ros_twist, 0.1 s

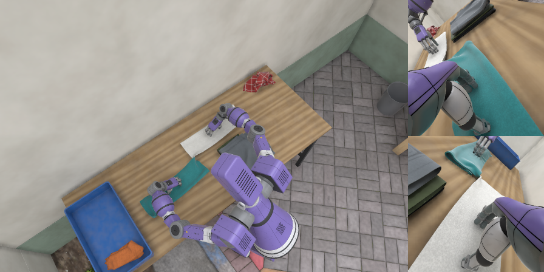R 552 -391 24, 5 -2 -100, 29 96 0, 69, tips 15 5 124, 21 89 125, 4 89 125, -13 90 122. L 542 98 24, 0 0 -100, 27 96 0, 69, tips 15 -5 125, 21 -89 125, 4 -89 125, -13 -89 122. Base. Camera -6 397 1983, 28 -33 -90, -82 -57 -5

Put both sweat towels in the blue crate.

right_twist: {linear: {x: 0.000, y: -0.001, z: -0.014}, angular: {x: 0.00, y: 0.00, z: 0.00}}
right_gripper: {position: 0.069}
right_thumb: {thumb_x: 0.000, thumb_y: 0.000, thumb_z: 0.000}
right_index: {index_x: 0.000, index_y: 0.000, index_z: 0.000}
right_middle: {middle_x: 0.000, middle_y: 0.000, middle_z: 0.000}
right_ring: {ring_x: 0.000, ring_y: 0.000, ring_z: 0.000}
left_twist: {linear: {x: -0.009, y: 0.001, z: -0.019}, angular: {x: 0.00, y: 0.00, z: 0.00}}
left_gripper: {position: 0.069}
left_thumb: {thumb_x: 0.000, thumb_y: 0.000, thumb_z: 0.000}
left_index: {index_x: 0.000, index_y: 0.000, index_z: 0.000}
left_middle: {middle_x: 0.000, middle_y: 0.000, middle_z: 0.000}
left_ring: {ring_x: 0.000, ring_y: 0.000, ring_z: 0.000}
cmd_vel: {linear: {x: 0.000, y: 0.000}, angular: {z: 0.00}}
